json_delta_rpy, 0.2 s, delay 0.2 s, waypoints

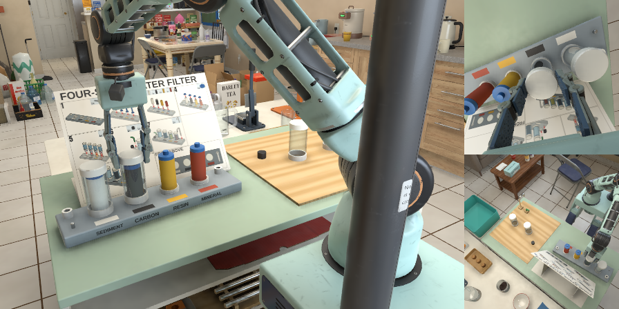R 507 254 147, 0 0 -100, 4 100 0, 55. Base. Camera -299 415 483, 81 -43 -39, -47 -88 -2

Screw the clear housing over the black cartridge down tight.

{"arm": {"position": {"x": 0.1, "y": -0.1, "z": -1.4}, "rotation": {"roll": 0.0, "pitch": 0.0, "yaw": -27.0}, "grip": 0.33}, "base": {"forward": 0.0, "left": 0.1, "turn_left": 0.0}}
